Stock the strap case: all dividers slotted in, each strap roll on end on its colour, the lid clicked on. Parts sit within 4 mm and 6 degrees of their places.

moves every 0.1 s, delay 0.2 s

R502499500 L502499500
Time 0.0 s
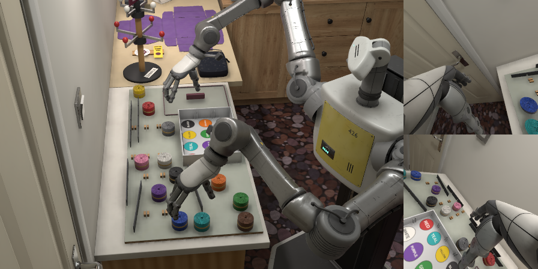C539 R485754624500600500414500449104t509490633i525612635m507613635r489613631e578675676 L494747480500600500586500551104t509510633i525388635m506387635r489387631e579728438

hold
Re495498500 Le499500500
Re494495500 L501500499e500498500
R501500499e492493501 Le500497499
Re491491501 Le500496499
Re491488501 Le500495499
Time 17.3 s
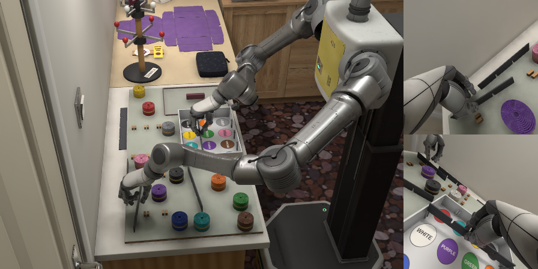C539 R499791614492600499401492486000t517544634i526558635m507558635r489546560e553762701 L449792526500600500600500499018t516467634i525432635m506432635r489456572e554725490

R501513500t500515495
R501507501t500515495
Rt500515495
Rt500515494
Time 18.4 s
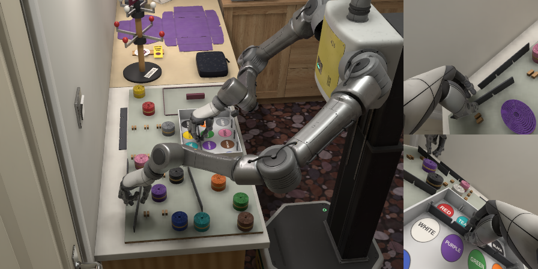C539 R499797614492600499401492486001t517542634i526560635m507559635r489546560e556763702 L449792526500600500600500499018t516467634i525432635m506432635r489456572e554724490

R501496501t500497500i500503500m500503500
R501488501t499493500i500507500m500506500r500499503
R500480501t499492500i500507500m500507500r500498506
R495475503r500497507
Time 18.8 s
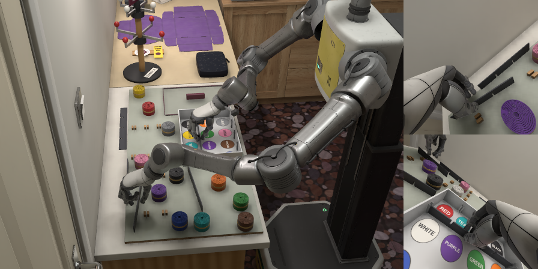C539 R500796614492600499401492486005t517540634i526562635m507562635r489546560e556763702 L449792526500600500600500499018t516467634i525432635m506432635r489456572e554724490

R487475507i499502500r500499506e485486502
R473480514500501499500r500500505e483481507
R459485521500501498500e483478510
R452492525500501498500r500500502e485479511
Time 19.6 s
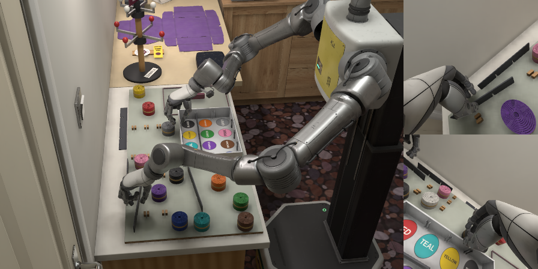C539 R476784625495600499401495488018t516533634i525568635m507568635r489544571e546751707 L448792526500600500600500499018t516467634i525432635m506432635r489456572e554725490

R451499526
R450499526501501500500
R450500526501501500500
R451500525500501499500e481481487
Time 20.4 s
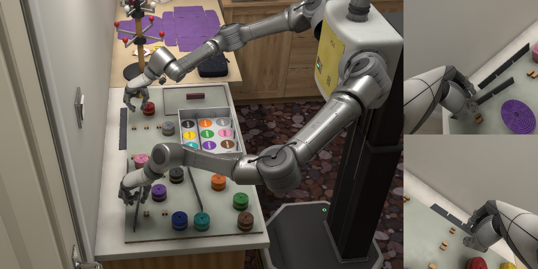C539 R435785646500600500401500490018t516533634i525568635m507568635r489544571e533736703 L449792526500600500600500499018t516467634i525432635m506432635r489456572e554724490

R485520509501501501500
R496514503
R500506501
R502501500
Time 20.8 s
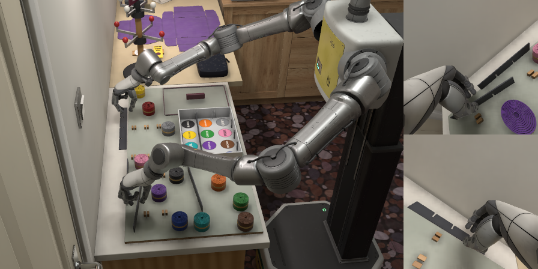C539 R424792652501600500400501491018t516533634i525568635m507568635r489544571e529734695 L448792526500600500600500499018t516467634i525432635m506432635r489456572e554724490

hold
hold
hold
hold
R502499500
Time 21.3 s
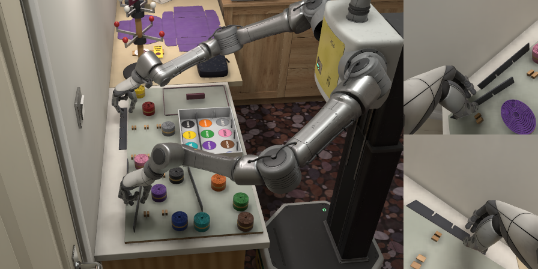C539 R424793652500600501400500491018t516533634i525568635m507568635r489544571e529735694 L449792526500600500600500499018t516467634i525432635m506432635r489456572e554724490

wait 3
R499504493t501503500i500497500m500497500
R497510486500499500500t501505500i500496500m500496500
R495514481i500496500m500496500
R495514481500499500500t501504500i500495500m500495500
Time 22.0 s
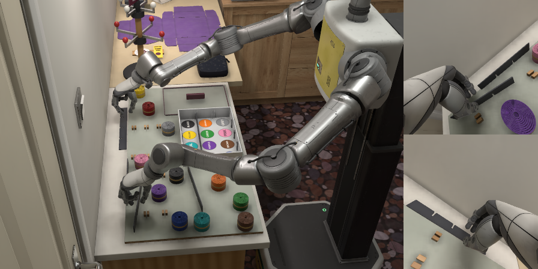C539 R424794651500600501400500491017t516534634i525568635m507567635r489544571e529736693 L449792526500600500600500499018t516467634i525432635m506432635r489456572e554724490

R497514484t500501500i500499500m500499500
R499514489t501507498i499497499m499497499r500500499
R500512495t500501500i500498500m500499500r500500501
R501510499t500504498i500497499m500497499r500500499
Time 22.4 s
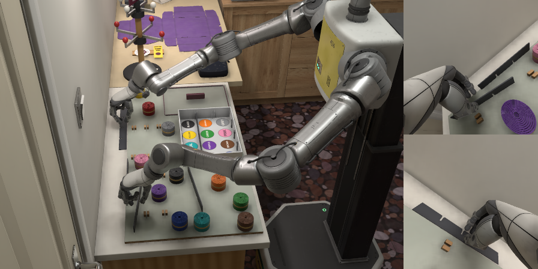C539 R421800643501600501401501490007t517539634i526562635m507562635r489544571e527737683 L448792526500600500600500499018t516467634i525432635m506432635r489456572e554724490

R501505501t500508497i499495498m500495498r500500497
Rt500498500i500501500m500501500r500499500
Rt500502500i500499500m500499500r500500501
Rt500507498i500497500m500497499r500501498
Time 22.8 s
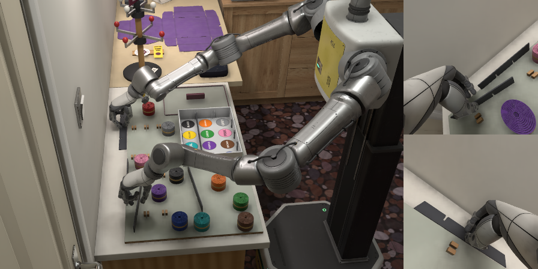C539 R421804642500600501401500490000t518544632i525559634m507559634r489544570e527738679 L449792526500600500600500499018t516467634i525432635m506432635r489456572e554724490

Rt501511496i499495499m499494498r500500497
R501501500t500510496r500500497
R500502500t499493502i501504501m500505502r500499503
R498502500r500500504
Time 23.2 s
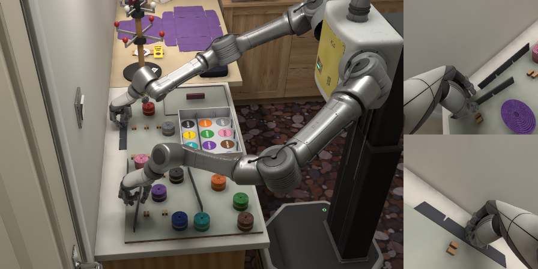C539 R420804642500600501401500490000t518547632i525557634m506556633r489544568e527738679 L449792526500600500600500499018t516467634i525432635m506432635r489456572e554724490

R498501501m501505502
Rt499496502i501504502
Rt499497502i500501501
hold
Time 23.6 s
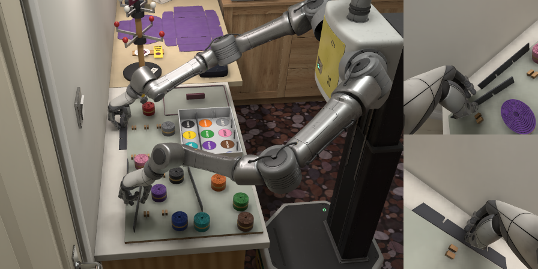C539 R419804641500600501401500490002t517542633i526561635m507560635r489543571e526737677 L449792526500600500600500499018t516467634i525432635m506432635r489456572e554724490

R502499501t499497501
Rt499496501
Ri500499500
hold
hold
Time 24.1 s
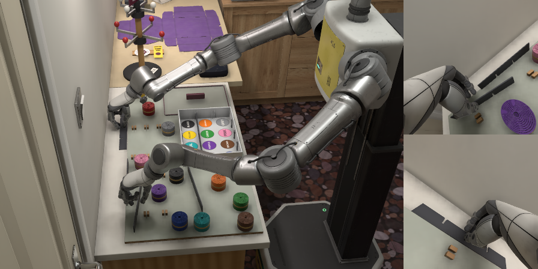C539 R419803641500600501401500490004t517541635i526561636m507561635r489543571e526737677 L449792526500600500600500499018t516467634i525432635m506432635r489456572e554724490

R504490502
R507482502
R518481503t500500499
R531487504t500501499
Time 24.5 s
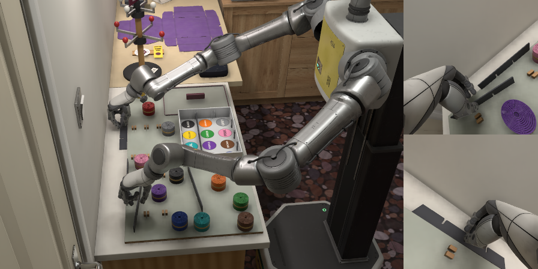C539 R419801641500600501401500490006t517539635i526560636m507561635r489543571e526737678 L448792526500600500600500499018t516467634i525432635m506432635r489456572e554724490

R539492506499499500500t500502499
R539495506t500501500
R533498505
R524499503e509504516
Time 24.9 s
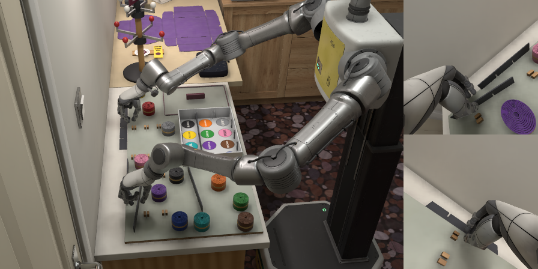C539 R431797643499600500401499489005t517540634i526560636m507561635r489543571e531740692 L449792526500600500600500499018t516467634i525432635m506432635r489456572e555724490

R514499501
R506499501
hold
hold
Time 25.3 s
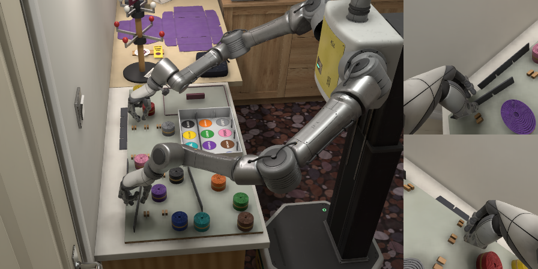C539 R440796644499600500401499489004t517540634i526560636m507561635r489543571e537743701 L449792526500600500600500499018t516467634i525432635m506432635r489456572e554725490

Rt499493500i499504500m499504500
Rt498491501
Rt498486502i499505501m499504500
Rt497481502i499508502m499508503
Rt497481501i499508502
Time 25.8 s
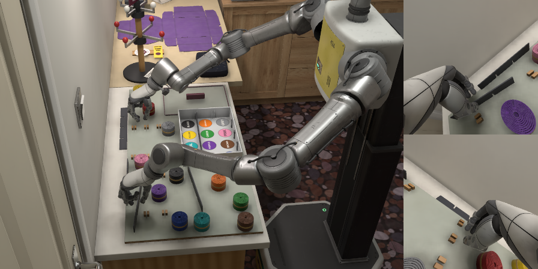C539 R440796644500600500401500489014t516533635i525564636m506564635r489543571e537743701 L449792526500600500600500499018t516467634i525432635m506432635r489456572e554724490

Rt497481500i499508502m500508503
Rt497481498i499508501m500508502
Rt497481497i499508501m500508502
Rt497481496i500508501m500508502
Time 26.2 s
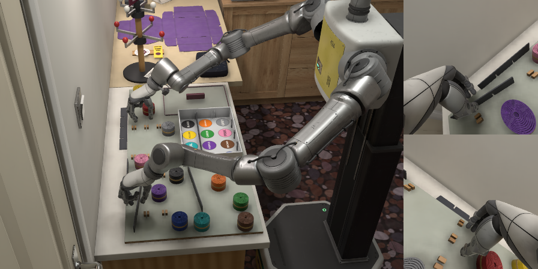C539 R440796644500600500401500489047t512510636i523574639m506573638r489543571e537743701 L449792526500600500600500499018t516467634i525432635m506432635r489456572e554724490

Rt498483496i500508501m500508502
Rt498487496i500508500m500508501
Rt498488496i500508500m500508501
Rt500499500i501503500m501504499
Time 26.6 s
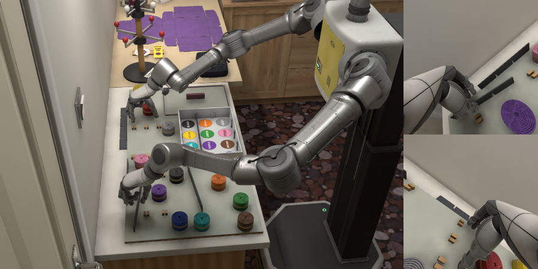C539 R440796644500600500401500489081t508487632i523585640m506584641r489543571e537743701 L449792526500600500600500499018t516467634i525432635m506432635r489456572e554724490

Rt499494497i501508499m501504499
Rt499494497i500505499m500508500
Rt499492496i500505499
Rt499492496i500508499m500508500
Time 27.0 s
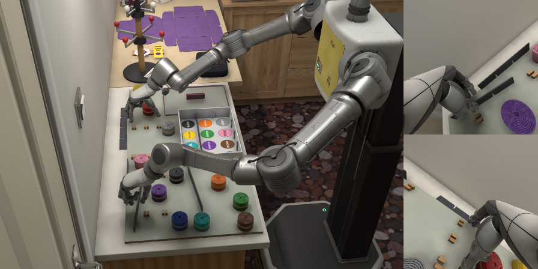C539 R440796644500600500401500489096t507479629i524592639m506590641r489543571e537743701 L449792526500600500600500499018t516467634i525432635m506432635r489456572e554724490

Rt499494497i501508499m500508500
Rt499494497i501508499m500508500
Rt499494496m500508499
Rt499494496i500503499m500508499
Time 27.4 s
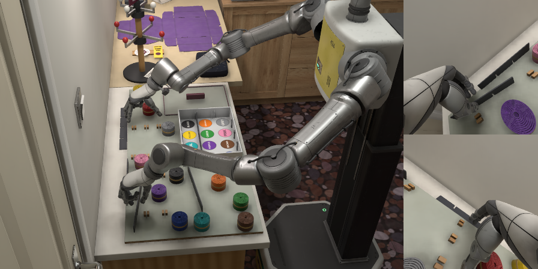C539 R440796644500600500401500489104t507476627i524602638m506602641r489543571e537743701 L449792526500600500600500499018t516467634i525432635m506432635r489456572e554724490

Rt499495497i500503499m500507499
Rt500498498m500507498
Rt500498499m500506498
Rm500506498
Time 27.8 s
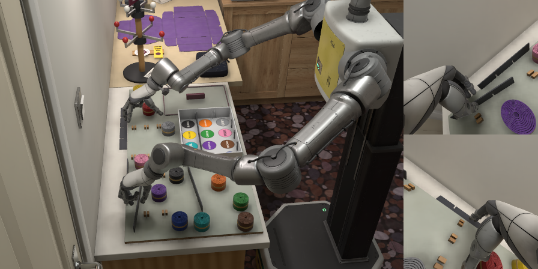C539 R440796644500600500401500489104t506470624i524602638m506611640r489543571e537743701 L449792526500600500600500499018t516467634i525432635m506432635r489456572e554724490

Rm500505499
Rt501512506i501510497m500507498r500500501
Rt507553515i502529488m500516495r500499517
Rt515593506i504546474m499525490r496527551
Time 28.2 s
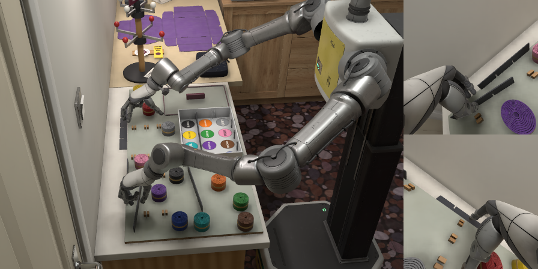C539 R440796644500600500401500489104t506469623i524602638m506619638r489543571e537743701 L449792526500600500600500499018t516467634i525432635m506432635r489456572e554724490

Rt520612478i504543471m499536479r493583550
Rt518586464i503526479m499531478r492605518
Ri501510490r496580486
Rt503513490i500504495m499506494
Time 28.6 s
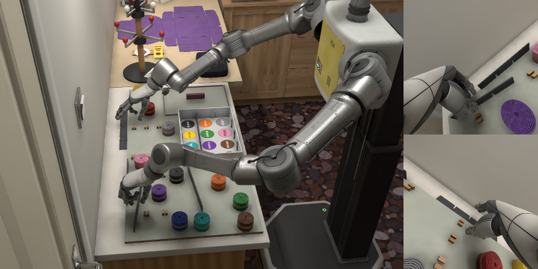C539 R440796644500600500401500489060t523574625i528646614m505653622r484596631e537743701 L449792526500600500600500499018t516467634i525432635m506432635r489456572e554724490

Rt501502498i501502498m499494506r500510491
Rt500497500i502492507m500442526r501477514
Rt499492499i503478516m501392502r505417513
Rt498487499i502472518m501395455r508392472
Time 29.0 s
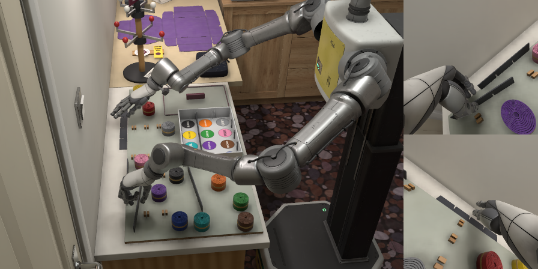C539 R440796644500600500401500489038t529601606i529650611m504659617r481651610e537743701 L449792526500600500600500499018t516467634i525432635m506432635r489456572e554724490

Rt498488499m500440437r506423440
Rt499492499i500490505r503473442
Rt499495500i500495502
Rt500498500
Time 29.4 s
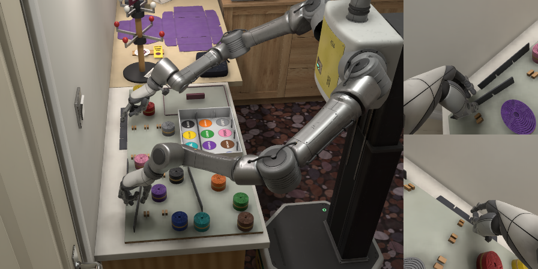C539 R440796644500600500401500489000t528589603i531622629m505543580r489540579e537743701 L449792526500600500600500499018t516467634i525432635m506432635r489456572e554724490

R501501501500501501500m501500497
R501508503500504504500t500499501
R502517505499506507500t500499500
R503522505499507507500t500499499m500500497
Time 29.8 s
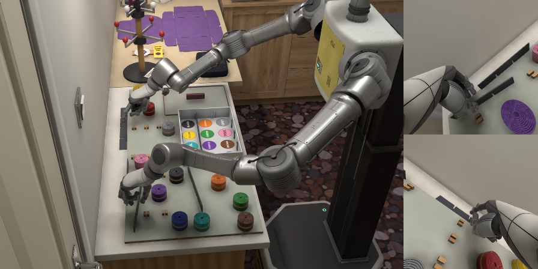C539 R439797644499600500401499490000t527586603i531618631m506543575r489541564e537743701 L449792526500600500600500499018t516467634i525432635m506432635r489456572e554724490

R502521505499506506500
R502516502500504504500
R502512501m500500497
R501506500500500501500
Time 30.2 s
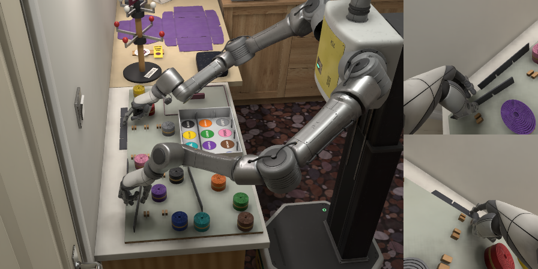C539 R440805646490600499400490499000t527586601i531618631m505543573r489541564e542751700 L449792526500600500600500499018t516467634i525432635m506432635r489456572e554724490

hold
R500501501m501500497
R498500500
R496500500i499499501
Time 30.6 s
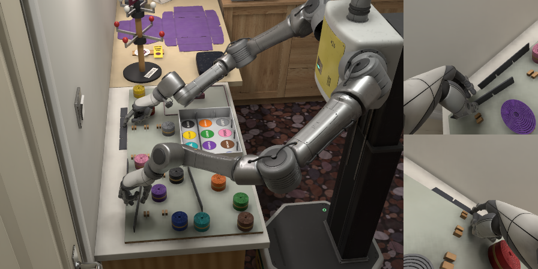C539 R440807646489599499401489500000t527586602i531619630m505543572r489541564e543753699 L449792526500600500600500499018t516467634i525432635m506432635r489456572e554724490

R495500499
R494500500
R494500500
R495500500
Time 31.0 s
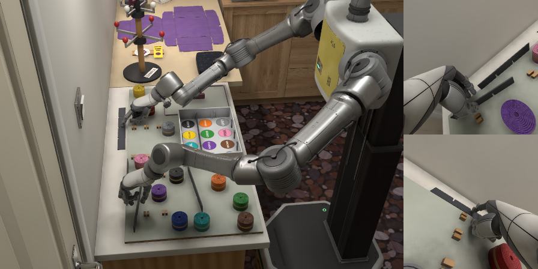C539 R437807646489599499401489500000t527586602i531619631m506543571r489541564e542752698 L449792526500600500600500499018t516467634i525432635m506432635r489456572e554725490

R496501500
R498501500
hold
Ri501498501
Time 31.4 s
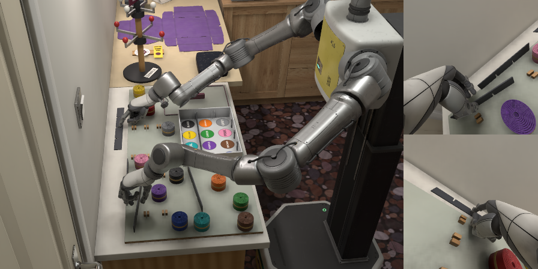C539 R435807646488599499401488499000t527586602i531619631m506543571r489541564e541752696 L449792526500600500600500499018t516467634i525432635m506432635r489456572e554725490

hold
R501499501
R501490500
R498480499500499498500i500499500
R489474495501497496500
R481474491501495494500i500501499e473471483
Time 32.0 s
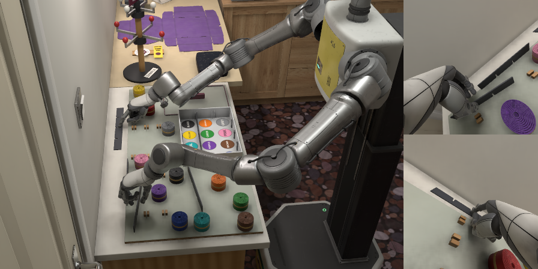C539 R435806646489599499401489500000t527586602i531618632m506543571r489541564e540751696 L449792526500600500600500499018t516467634i525432635m506432635r489456572e554725490

R477480488501494493500e471469475
R479486489501494493500
R488493493
hold
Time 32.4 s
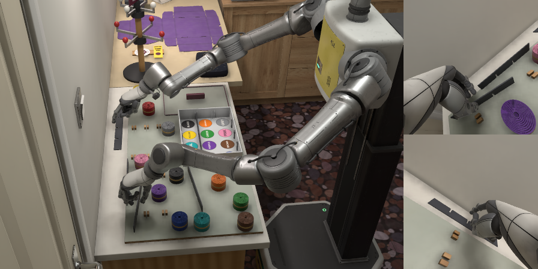C539 R428797643496600500400496493000t527586602i531618631m506543571r489541564e532741692 L449792526500600500600500499018t516467634i525432635m506432635r489456572e554724490

hold
hold
hold
Rt498493509i497500501m500501499
